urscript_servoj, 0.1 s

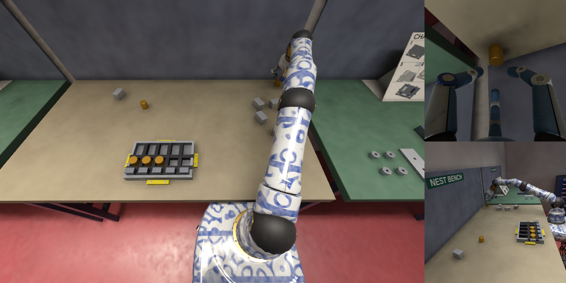R joints 16 58 -3 31 3 57 -53, 793 -226 940, 53 -17 -83, 72 61 33, 50, tips 0 -33 146, 28 17 146, -29 16 147. Torso joints 402. Base. Head 0 55. Camera 12 151 1416, 57 0 -82, 0 -100 0
servoj([0.2812, 1.0129, -0.0589, 0.5481, 0.0537, 0.9919, -0.9306])
rq_move(166)
set_thumb([0.000, -0.033, 0.146])
set_index([0.028, 0.017, 0.146])
set_middle([-0.029, 0.016, 0.147])
set_torso([0.402])
set_base([0.000, 0.000, 0.0000])
set_head([0.0005, 0.9614])

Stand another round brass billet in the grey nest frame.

servoj([0.2789, 1.0088, -0.0596, 0.5610, 0.0530, 0.9829, -0.9289])
rq_move(167)
set_middle([-0.028, 0.016, 0.147])
set_head([-0.0017, 0.9602])
